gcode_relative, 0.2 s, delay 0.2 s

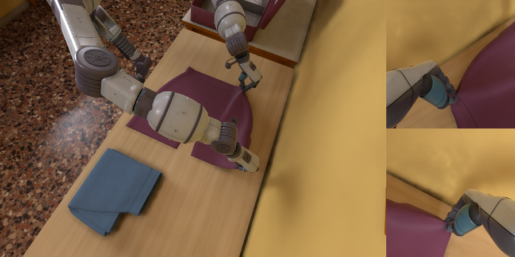R 999 -481 885, 1 1 -100, 99 -10 0, 0, tips 22 45 154, 31 64 155, 11 63 155. L 893 -59 856, 0 0 -100, -100 0 0, 0, tips 23 -43 154, 30 -62 155, 10 -60 154. Base. Camera 851 -755 1699, -12 39 -91, 91 41 5

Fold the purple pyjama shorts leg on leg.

T1 G91 G1 X-16.9 Y0.2 Z26.2 A0.2 B0.1 C0.4 S0.2
T2 G91 G1 X-8.7 Y0.0 Z14.5
